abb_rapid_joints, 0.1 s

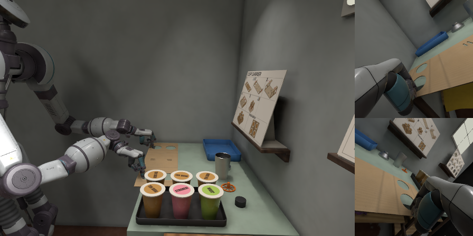R joints 35 13 -58 97 -34 -98 80, 640 -16 815, 31 -28 -91, 79 -46 41, 0, tips 30 54 100, 26 60 154, 8 54 93. L joints 10 32 -9 105 -10 -49 44, 666 411 815, 36 19 -91, -88 -24 -40, 0, tips 30 -54 100, 26 -60 154, 8 -55 93. Torso joints 549. Base. Camera 764 -991 1335, 6 97 -22, 100 -6 2
T_ROB_R: MoveAbsJ [35.4,13.2,-58.4,97.3,-34.4,-97.8,79.6], vmax, fine, tool0;
T_ROB_R: g_MoveTo 0.0;
T_ROB_R: Set_thumb [30.2,54.3,99.8];
T_ROB_R: Set_index [25.7,60.3,153.8];
T_ROB_R: Set_middle [8.2,54.4,93.4];
T_ROB_L: MoveAbsJ [10.0,32.3,-9.1,104.9,-9.9,-49.2,44.1], vmax, fine, tool0;
T_ROB_L: g_MoveTo 0.0;
T_ROB_L: Set_thumb [30.0,-54.0,100.0];
T_ROB_L: Set_index [25.8,-59.8,153.7];
T_ROB_L: Set_middle [8.1,-54.7,93.4];
Set_torso [549.1];
Set_base [0.0,0.0,0.0];

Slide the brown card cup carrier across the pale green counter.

T_ROB_R: Set_thumb [30.9,54.1,99.6];
T_ROB_R: Set_index [25.6,59.6,153.1];
T_ROB_R: Set_middle [8.1,54.1,93.8];
T_ROB_L: MoveAbsJ [10.0,32.3,-9.1,104.8,-9.9,-49.1,44.1], vmax, fine, tool0;
T_ROB_L: Set_thumb [30.2,-54.6,100.1];
T_ROB_L: Set_index [25.6,-59.6,153.9];
T_ROB_L: Set_middle [8.2,-54.7,93.3];
